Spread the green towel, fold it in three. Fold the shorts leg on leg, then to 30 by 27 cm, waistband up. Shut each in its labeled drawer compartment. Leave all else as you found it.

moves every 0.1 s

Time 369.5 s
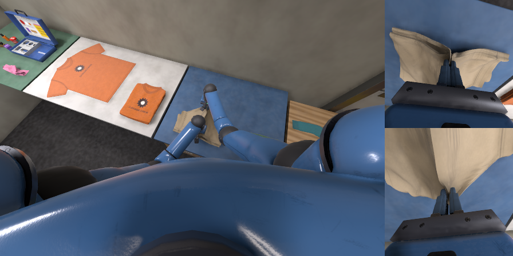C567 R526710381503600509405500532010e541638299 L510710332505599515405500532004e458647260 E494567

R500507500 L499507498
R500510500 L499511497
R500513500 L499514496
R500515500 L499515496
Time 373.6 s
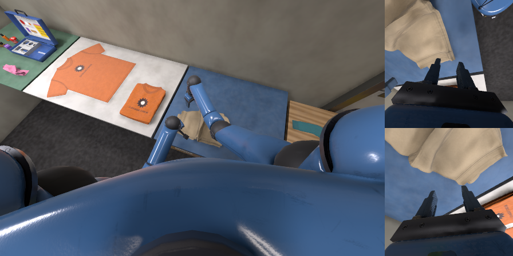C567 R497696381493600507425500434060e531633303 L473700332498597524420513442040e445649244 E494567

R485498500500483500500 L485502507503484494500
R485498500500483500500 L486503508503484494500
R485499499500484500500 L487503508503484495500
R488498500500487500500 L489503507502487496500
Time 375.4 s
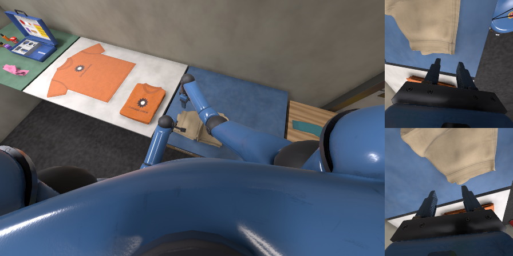C567 R487695380492600503455498411060e526629307 L465702337500596529449525418040e444649243 E494567

R492498494497493499500 L504500505499490497500
R491498493496492500500 L505500505499489497500
R492498493497493500500 L505500504499489497500
R494498495498494500500 L503500503499492498500
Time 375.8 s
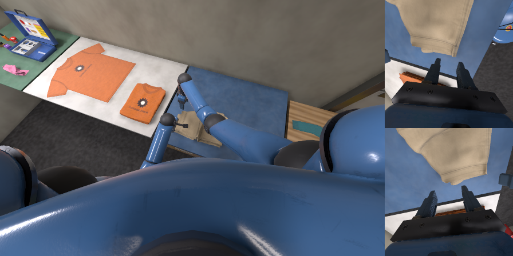C567 R483694377493600497466494406060e524627308 L468702339500596527465526410040e445649246 E494567

R496499496498496500500 L502500502500494499500
R498499498499498500500 L502500501500497499500
hold
hold
R500500500
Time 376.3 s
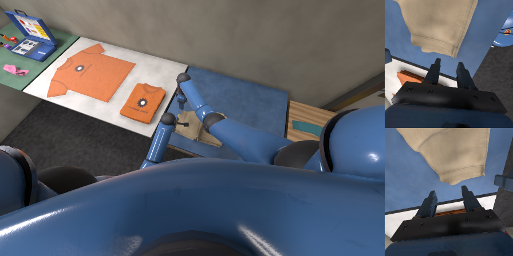C567 R482694377493600495468493405060e523626309 L468703340500596527469526408040e446649247 E494567

R500505500e499503501 L500504500e500504500
R500512500e499512501 L500512500e500512500
R500520500e499518501 L500520500e500519500
R500524500e499519501 L500525500e500521500
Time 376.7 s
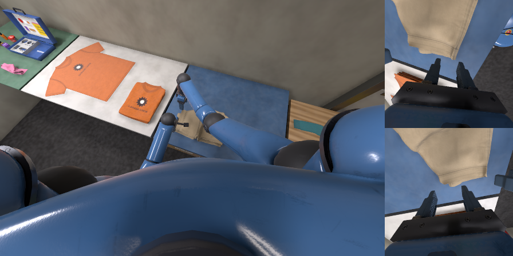C567 R482694377493600495468493405060e523627309 L468703340500596527469526409040e445651247 E494567

R500523500e499519501 L500523500e500520500
R500520500e499519501 L500520500e500520500
R500519500e500519500 L500519500e500520500
R500517499e500520500 L500517499e500520500
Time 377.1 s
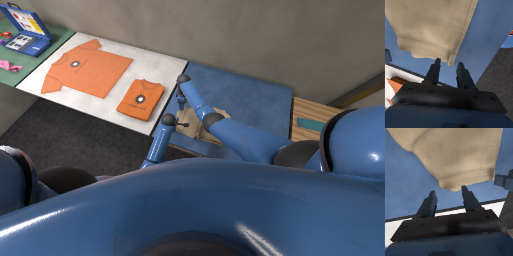C567 R482696377493600495468493405060e523627309 L468705340500596527469526409040e446650247 E494567

R500512499e500520499 L500512500e500520500
R500505500e500512500 L500505500e500512500
hold
hold
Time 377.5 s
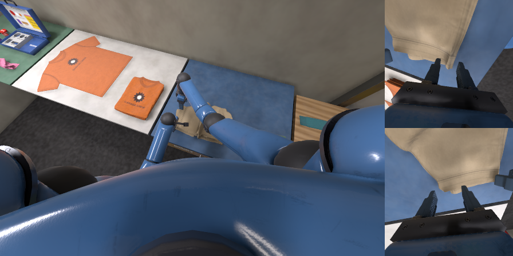C567 R482694377493600495468493405060e523626309 L468702340500596527469526409040e446649247 E494567

hold
hold
L500503500
L500506501
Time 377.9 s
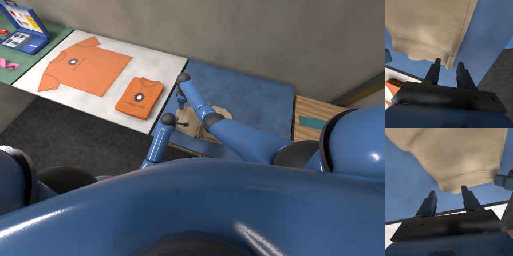C567 R482694377493600495468493405060e523626309 L468703340500596527469526409040e446649247 E494567

L500508502
L501510503
L501511502
L500511502
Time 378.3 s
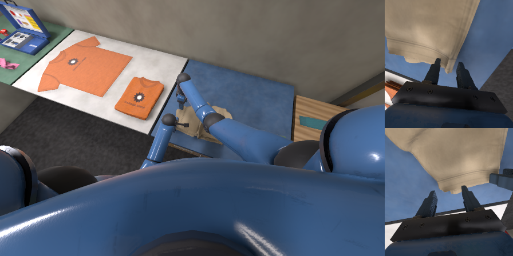C567 R482694377493600495468493405060e523626309 L468708341500596527469526408040e446649248 E494567

L500509502
L500506501
hold
L500501500
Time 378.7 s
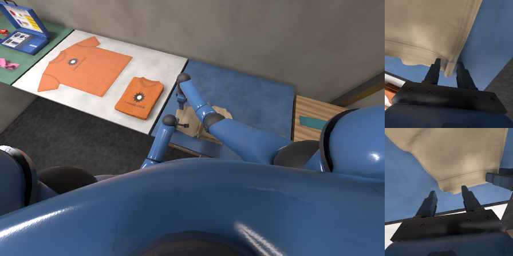C567 R482694377493600495468493405060e523626309 L468710342500596527469526409040e446649249 E494567

hold
hold
L500499499500499500494
L500499498500499500488
L500500498
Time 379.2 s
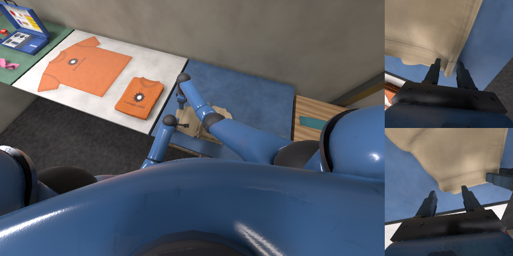C567 R482694377493600495468493405060e523626309 L468710341500596527470526408040e446649249 E494567

L500500498500500500487
L499500498
L499500499500500500493
L500499499
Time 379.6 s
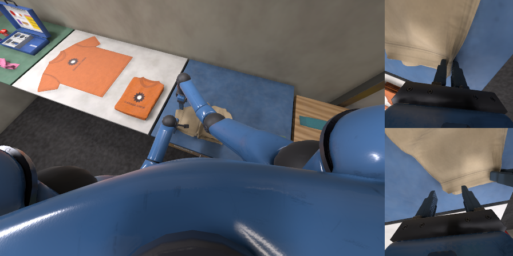C567 R482694377493600495468493405060e523626309 L468711341500596527470526408016e446649248 E494567

L500499498500500500492
L499500498500501500492
L499500498
hold
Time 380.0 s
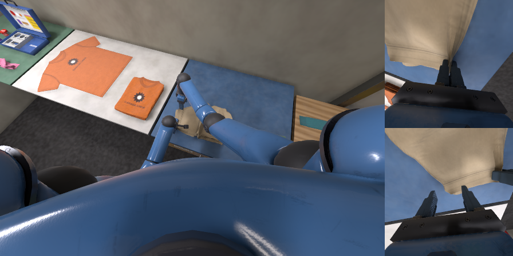C567 R482694377493600495468493405060e523626309 L468710340500596527469526409009e445649247 E494567

L500500499
hold
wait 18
L499499498501499500500
L499499496503499499500
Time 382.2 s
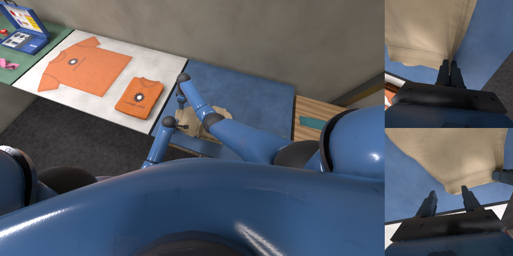C567 R482694377493600495468493405060e523626309 L468710340500596527469526409009e445649246 E494567

L498500494504500499500
L497500494505500498500
L497500493506500498500
L497499493506500498500
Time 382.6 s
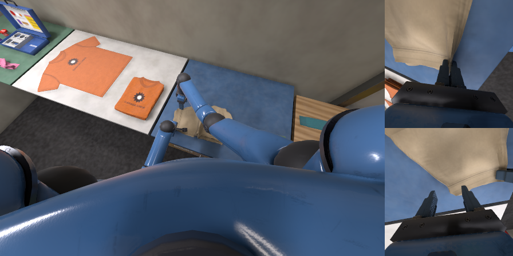C567 R482694377493600495468493405060e523626309 L466710337502594535470534411007e443649239 E494567

L497499492505500498500
L496499492505500498500
L496500493506500499500
L497499493506500499500
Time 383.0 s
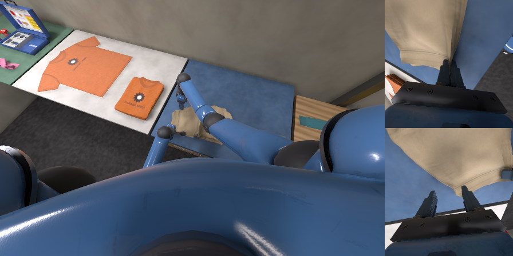C567 R482694377493600495468493405060e523626309 L465710334505590543471542414007e441649232 E494567

L498499494504500499500
L498500496503500499500
hold
hold
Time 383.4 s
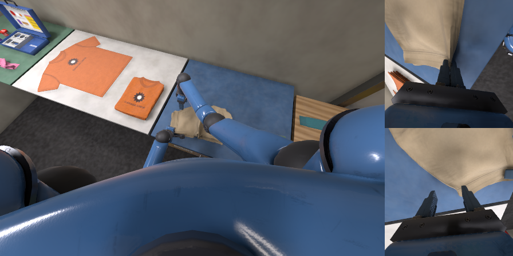C567 R482694377493600495468493405060e523626309 L464710332506588547472547416007e440648227 E494567

L500499500
hold
hold
L500500499
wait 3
R500500500500499500497
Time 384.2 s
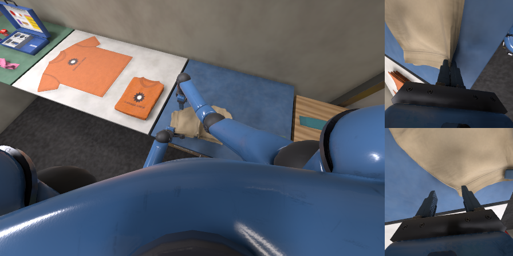C567 R482694377493600495468493405060e523626309 L464710332506588547472547416007e440648227 E494567

R499499499500496499500
R497499499500492499500
R495498499501487499500
R494498500502484500500
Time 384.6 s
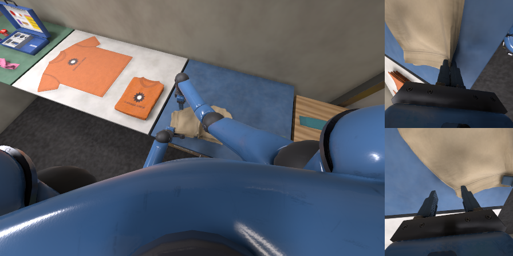C567 R480694376495600495483494402057e522625309 L464710332506588547472547416007e440648227 E494567

R493498499502483500500
R494498499501482499500
R494499498501482499500
R493499498502483499500
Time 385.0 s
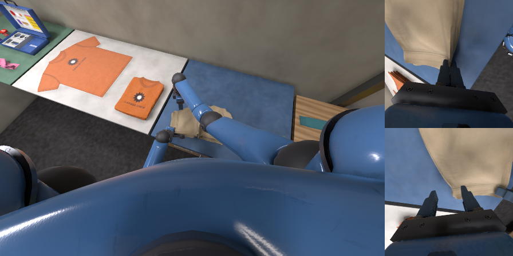C567 R477693376497600496511496401057e519624310 L464710332506588547472547416007e440648227 E494567

R493499498502482499500
R494499498501482499500
R494499498501483499500
R493499498502483499500
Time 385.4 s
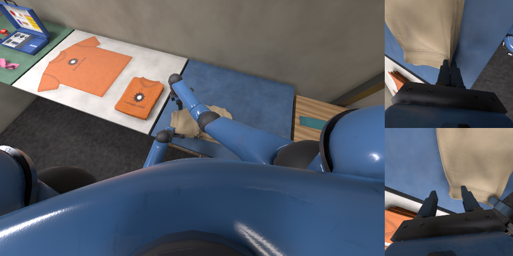C567 R475693375499600497534498406057e517623309 L464710332506588547472547416007e440648227 E494567

R494500497502482500500
R494500497501482500500
R494500497501482499500
R494500497501482498500
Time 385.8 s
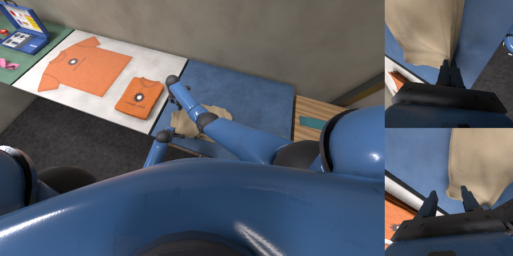C567 R472693374501600500562499421057e516623308 L464710332506588547472547416007e440648227 E494567

R494501497500483498500
R494501497500483498500
R494502496500482498500
R494503495500482499500
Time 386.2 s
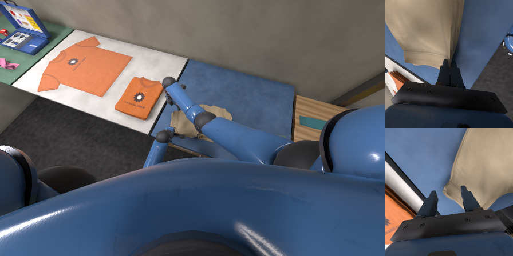C567 R469694372504600500581497441057e513622308 L464710332506588547472547416007e440648227 E494567

R493503496501483499500
R494503495501483498500
R494504495500482498500
R494505495500482498500
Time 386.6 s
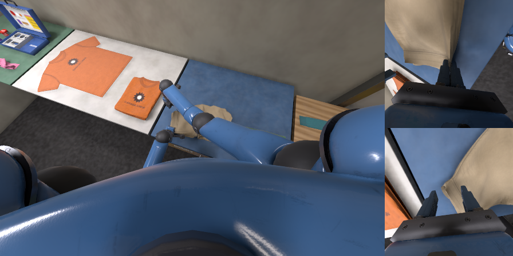C567 R466696370506600502594495465057e511621307 L464710332506588547472547416007e440648227 E494567

R493504495500483498500
R494504495500483498500
R495504496500486499500
R497503496500491499500
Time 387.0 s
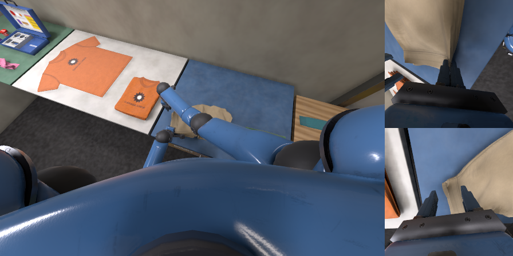C567 R464698368508600504599493488057e509621306 L464710332506588547472547416007e440648227 E494567

R499501498500495500500
hold
R500500500
hold
hold
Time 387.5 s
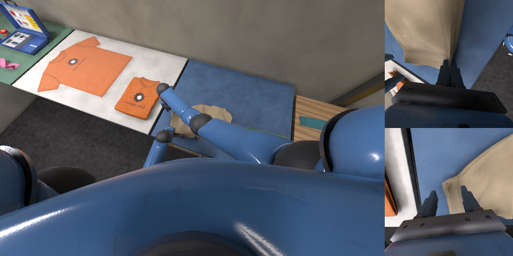C567 R463698368508600504599493491057e509621306 L464710332506588547472547416007e440648227 E494567

R500502500
R500505500
R500508500
R500510500
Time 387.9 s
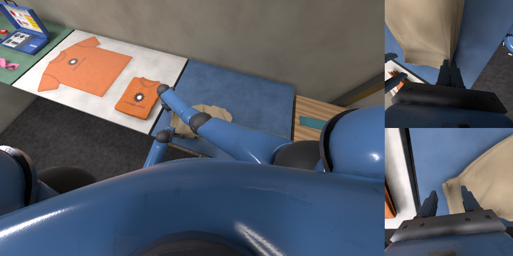C567 R463701368508600504599493491057e508620306 L464710332506588547472547416007e440648227 E494567

R501511500501500500500
R500511500
R500511500
R500511500500501500500
